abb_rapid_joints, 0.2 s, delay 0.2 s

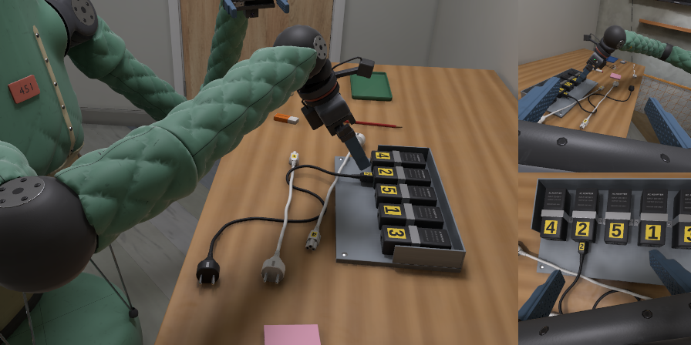R joints 92 37 -83 109 -110 76 50, 813 -31 125, 47 21 -86, 41 -91 0, 110. L joints 25 31 20 138 -84 77 -11, 562 278 279, 47 -88 -7, -88 -47 -4, 110. Torso joints 482. Camera 853 -899 576, -20 83 -51, 97 24 1
T_ROB_R: MoveAbsJ [91.6,36.9,-83.3,109.4,-109.9,76.3,50.1], vmax, fine, tool0;
T_ROB_R: g_MoveTo 110.0;
T_ROB_L: MoveAbsJ [24.8,30.6,19.7,137.5,-84.2,77.5,-11.2], vmax, fine, tool0;
T_ROB_L: g_MoveTo 110.0;
Set_torso [481.8];

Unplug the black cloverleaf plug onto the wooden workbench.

T_ROB_R: MoveAbsJ [91.3,35.2,-84.0,108.7,-111.8,77.4,54.1], vmax, fine, tool0;
T_ROB_R: g_MoveTo 70.0;
